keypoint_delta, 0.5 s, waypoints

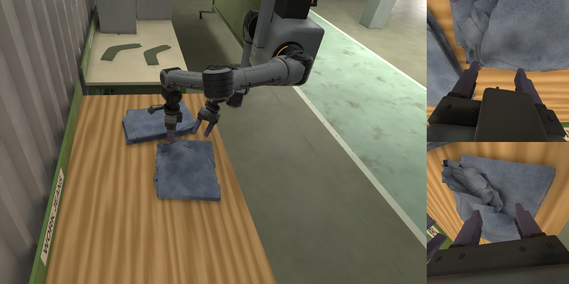R 41 894 1136, -33 89 -31, 86 42 29, 60. L -93 850 1051, 3 100 1, -3 1 -100, 68. Base. Camera 1810, 7 64 77, 99 -12 0

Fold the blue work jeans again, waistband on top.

R500500500 L589529477480500503507501492
